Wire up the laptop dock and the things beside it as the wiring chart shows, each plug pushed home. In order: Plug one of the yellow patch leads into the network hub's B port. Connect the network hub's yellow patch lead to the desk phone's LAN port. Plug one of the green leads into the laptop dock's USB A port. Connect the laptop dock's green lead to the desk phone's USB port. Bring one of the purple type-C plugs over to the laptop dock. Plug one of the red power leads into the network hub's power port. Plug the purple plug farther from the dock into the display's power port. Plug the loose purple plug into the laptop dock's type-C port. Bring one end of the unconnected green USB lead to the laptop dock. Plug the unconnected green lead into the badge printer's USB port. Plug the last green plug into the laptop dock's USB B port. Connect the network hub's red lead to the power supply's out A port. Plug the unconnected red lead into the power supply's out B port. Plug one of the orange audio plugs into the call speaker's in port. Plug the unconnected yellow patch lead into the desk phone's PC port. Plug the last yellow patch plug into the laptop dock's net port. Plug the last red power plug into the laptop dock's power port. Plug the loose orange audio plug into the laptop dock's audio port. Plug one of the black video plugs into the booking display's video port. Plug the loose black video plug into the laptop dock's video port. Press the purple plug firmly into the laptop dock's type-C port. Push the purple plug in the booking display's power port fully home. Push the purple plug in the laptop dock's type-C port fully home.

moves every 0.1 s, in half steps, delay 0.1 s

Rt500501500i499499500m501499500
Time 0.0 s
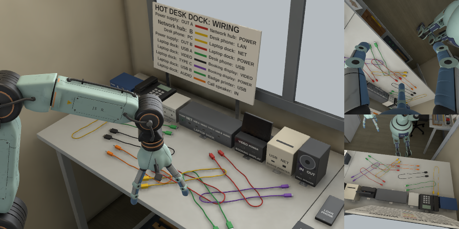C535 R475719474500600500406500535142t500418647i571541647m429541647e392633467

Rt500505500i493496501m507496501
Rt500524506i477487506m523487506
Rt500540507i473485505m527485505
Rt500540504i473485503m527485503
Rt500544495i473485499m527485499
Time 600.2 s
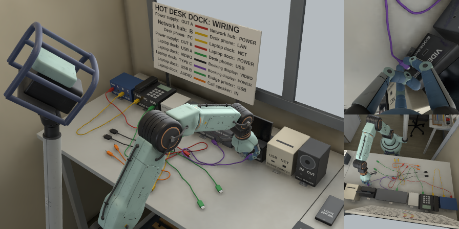C535 R554782571517595526562469572019t500529602i511506648m489502646e478694504

hold
hold
hold
hold
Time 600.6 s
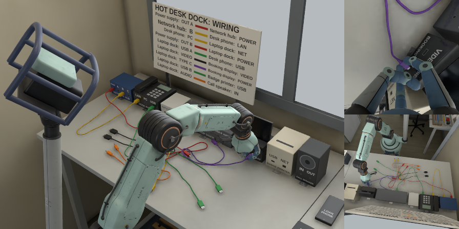C535 R554782571517595526562469572019t500528602i511506648m489502646e478694504

hold
hold
hold
hold
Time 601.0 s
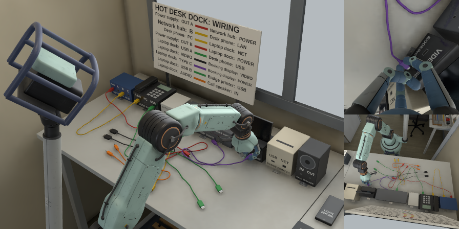C535 R554782571517595526562469572019t500528602i511506648m489502646e478694504

hold
hold
hold
hold
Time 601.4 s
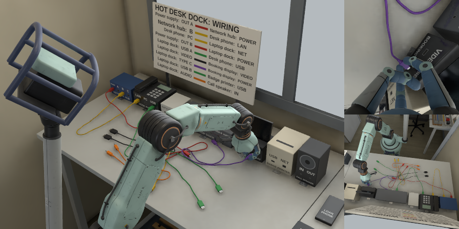C535 R554782571517595526562469572019t500529602i511506648m489502646e478694504

hold
hold
hold
hold
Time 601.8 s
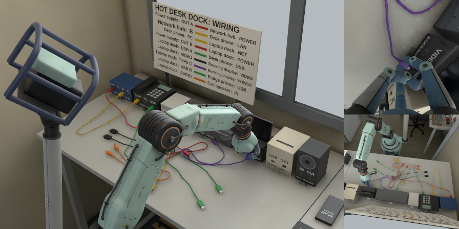C535 R554782571517595526562469572019t500528602i511506648m489502646e478694504

hold
hold
hold
hold
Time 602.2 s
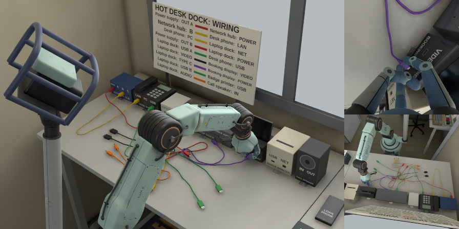C535 R554782571517595526562469572019t500529602i511506648m489502646e478694504

hold
hold
hold
hold
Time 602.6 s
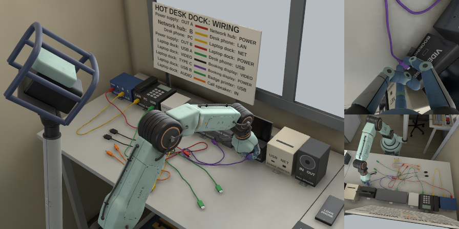C535 R554782571517595526562469572019t500528602i511506648m489502646e478694504

hold
hold
hold
hold
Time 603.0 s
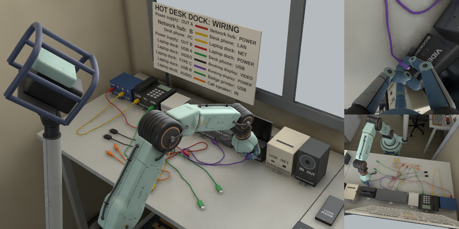C535 R554782571517595526562469572019t500529602i511506648m489502646e478694504

hold
hold
hold
hold
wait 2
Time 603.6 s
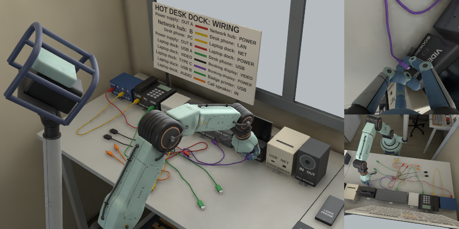C535 R554782571517595526562469572019t500528602i511506648m489502646e478694504

hold
hold
hold
hold
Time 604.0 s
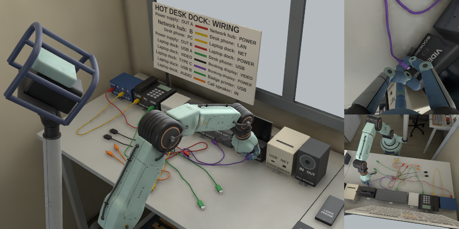C535 R554782571517595526562469572019t500528602i511506648m489502646e478694504

hold
hold
hold
hold
hold
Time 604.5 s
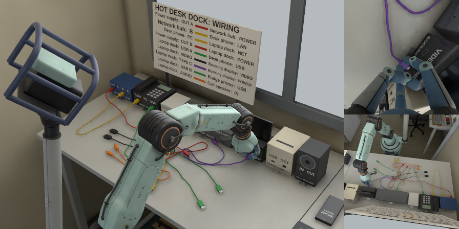C535 R554782571517595526562469572019t500529602i511506648m489502646e478694504

hold
hold
hold
hold
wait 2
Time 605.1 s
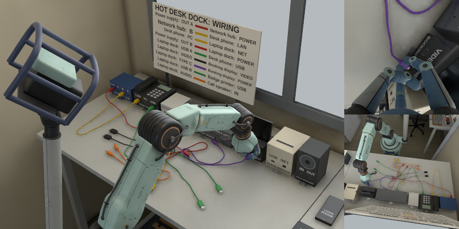C535 R554782571517595526562469572019t500529602i511506648m489502646e478694504

hold
hold
hold
hold
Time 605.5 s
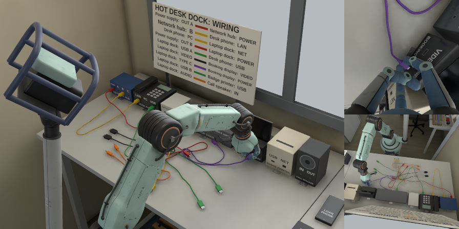C535 R554782571517595526562469572019t500529602i511506648m489502646e478694504

hold
hold
hold
hold
hold
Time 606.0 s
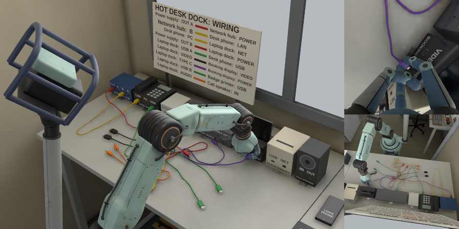C535 R554782571517595526562469572019t500528602i511506648m489502646e478694504

hold
hold
hold
hold
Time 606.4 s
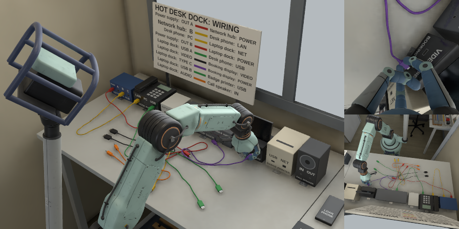C535 R554782571517595526562469572019t500529602i511506648m489502646e478694504

hold
hold
hold
hold
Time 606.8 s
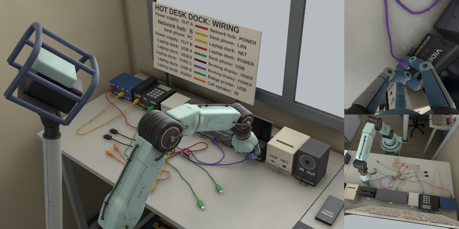C535 R554782571517595526562469572019t500528602i511506648m489502646e478694504

hold
hold
hold
hold
hold
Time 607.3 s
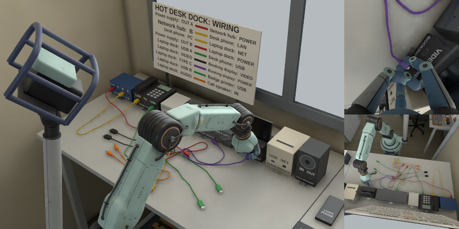C535 R554782571517595526562469572019t500529602i511506648m489502646e478694504

hold
hold
hold
hold
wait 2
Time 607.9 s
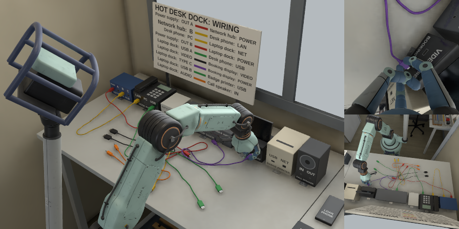C535 R554782571517595526562469572019t500528602i511506648m489502646e478694504

hold
hold
hold
hold
hold
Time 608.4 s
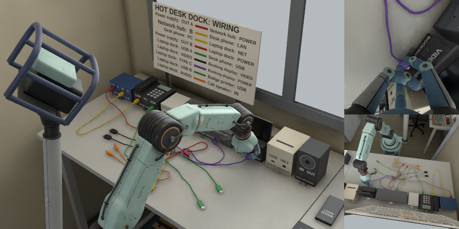C535 R554782571517595526562469572019t500529602i511506648m489502646e478694504

hold
hold
hold
hold
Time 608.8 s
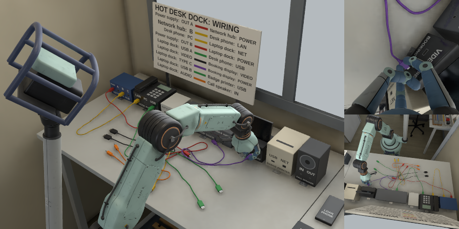C535 R554782571517595526562469572019t500528602i511506648m489502646e478694504

hold
hold
hold
hold
hold
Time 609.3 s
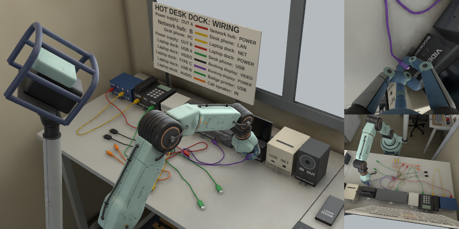C535 R554782571517595526562469572019t500529602i511506648m489502646e478694504

hold
hold
hold
hold
hold
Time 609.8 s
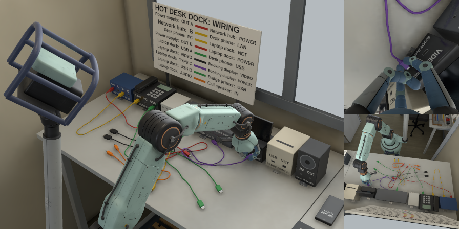C535 R554782571517595526562469572019t500528602i511506648m489502646e478694504

hold
hold
hold
hold
hold
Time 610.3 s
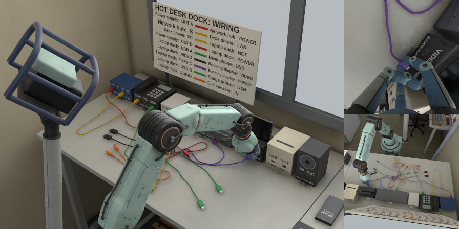C535 R554782571517595526562469572019t500529602i511506648m489502646e478694504

hold
hold
hold
hold
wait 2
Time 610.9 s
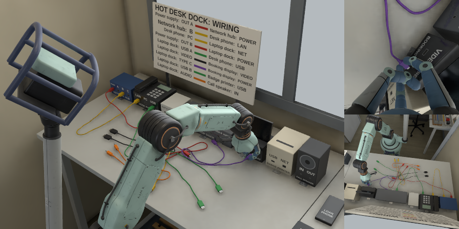C535 R554782571517595526562469572019t500528602i511506648m489502646e478694504

hold
hold
hold
hold
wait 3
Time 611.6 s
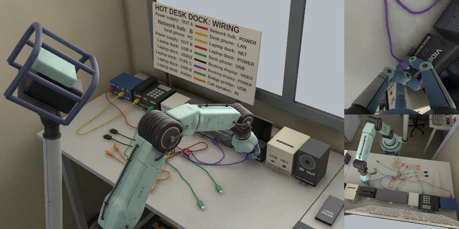C535 R554782571517595526562469572019t500528602i511506648m489502646e478694504

hold
hold
hold
hold
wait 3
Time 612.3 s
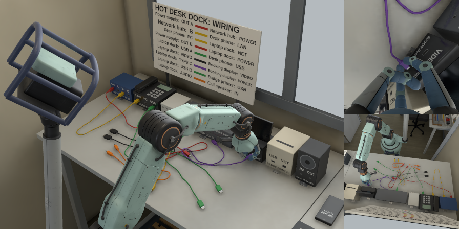C535 R554782571517595526562469572019t500529602i511506648m489502646e478694504

hold
hold
hold
hold
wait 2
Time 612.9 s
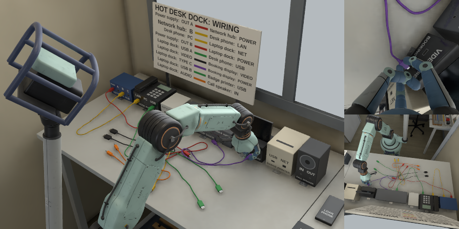C535 R554782571517595526562469572019t500528602i511506648m489502646e478694504

hold
hold
hold
hold
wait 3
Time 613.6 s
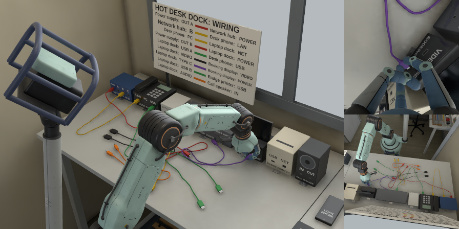C535 R554782571517595526562469572019t500528602i511506648m489502646e478694504

hold
hold
hold
hold
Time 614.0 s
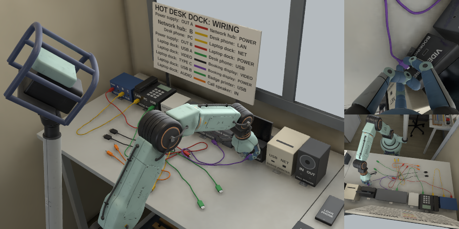C535 R554782571517595526562469572019t500528602i511506648m489502646e478694504

hold
hold
hold
hold
hold
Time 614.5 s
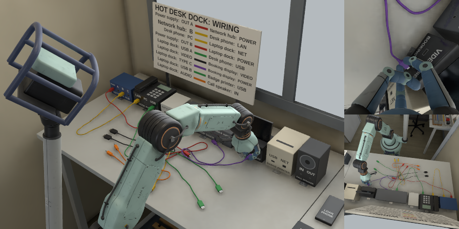C535 R554782571517595526562469572019t500529602i511506648m489502646e478694504

hold
hold
R501500502500498500500
R504500502498496501500
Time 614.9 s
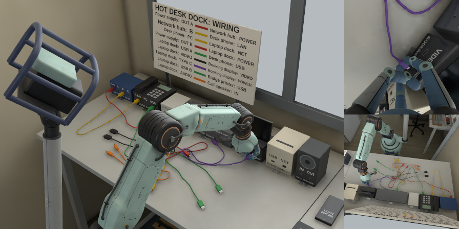C535 R554782571517595526562469572019t500528602i511506648m489502646e478694504

R504500502495488503500
R505500504492482507500
R506500503491478508500
R506500503491478508500
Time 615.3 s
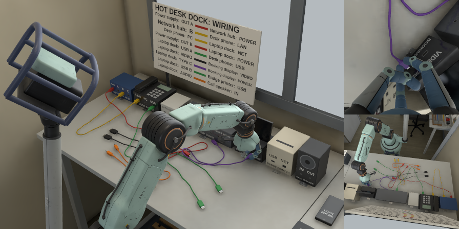C535 R554782572512597523555474579019t500529602i511506648m489502646e481696506

R506500506491480505500
R503500505491484505500
R502500503495490503500
R504500502498496501500
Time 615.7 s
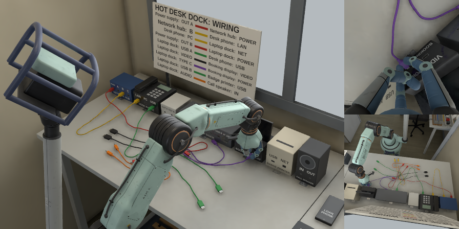C535 R555782572505598518545482588019t500528602i511506648m488502646e485701509

hold
hold
hold
hold
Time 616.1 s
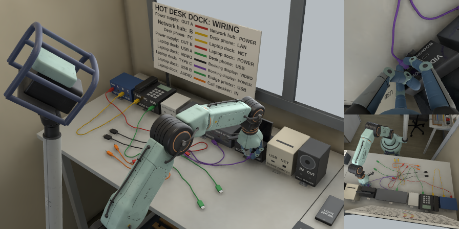C535 R556782573504598518544482588019t500529602i511506648m488501646e486702510

hold
hold
hold
hold
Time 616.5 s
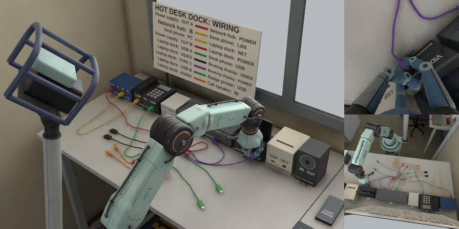C535 R556782573504598518544482588019t500529602i511507648m488501646e486702510

hold
hold
hold
hold
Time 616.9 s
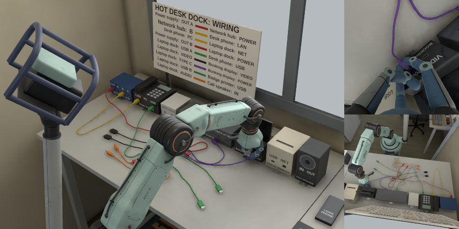C535 R556782573504598518544482588019t500528602i511507648m488501646e486702510

hold
hold
hold
hold
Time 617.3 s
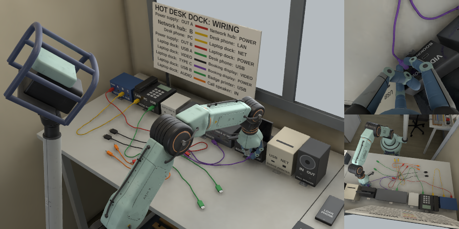C535 R556782573504598518544482588019t500529602i511507648m488501646e486702510

hold
hold
hold
hold
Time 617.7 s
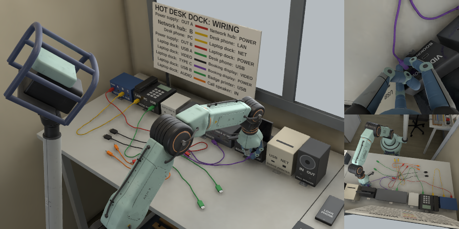C535 R556782573504598518544482588019t500528602i511508648m488501646e486702510

hold
hold
hold
hold
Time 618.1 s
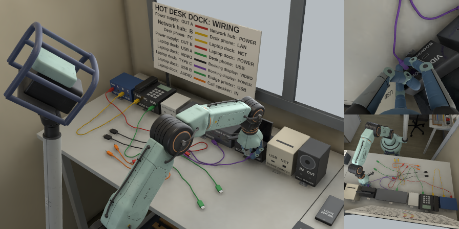C535 R556782573504598518544482588019t500529602i510508648m488500646e486702510

hold
hold
hold
hold
